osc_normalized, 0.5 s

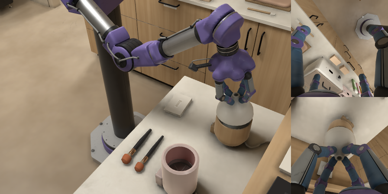R 739 -374 203, 24 7 -97, 38 91 16, 26, tips 0 -24 179, 23 0 178, 0 22 178, -22 0 178. L 444 406 319, 0 0 -100, 0 -100 0, 195, tips 0 110 179, 110 0 179, 0 -110 179, -110 0 179. Camera 846 -1132 916, -36 62 -69, 89 45 -6

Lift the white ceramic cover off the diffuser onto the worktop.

[-0.553, -0.287, 0.043, -0.037, -0.178, -0.007, 0.89, 0.000, 0.000, 0.000, 0.000, 0.000, 0.000, 0.000, 0.000, 0.000, 0.000, 0.000, 0.000, 0.001, 0.000, 0.000, 0.000, 0.000, 0.000, -1.00, 0.000, 0.000, 0.000, 0.000, 0.000, 0.000, 0.000, 0.000, 0.000, 0.000, 0.000, 0.000]
